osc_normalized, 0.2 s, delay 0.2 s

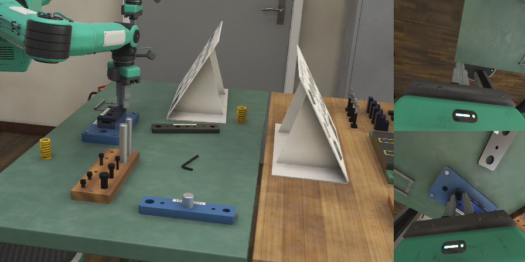R 424 -296 74, 0 0 -100, 52 -85 0, 18. L 481 263 182, 0 0 -100, -30 -96 0, 0. Base. Camera 363 -1947 582, 16 93 -34, 99 -16 5

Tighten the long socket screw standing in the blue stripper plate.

[-0.002, 0.000, 0.003, -0.007, -0.003, -0.017, 1.00, 0.000, 0.000, 0.000, 0.000, 0.000, 0.000, 1.00, 0.000, 0.000, 0.000]
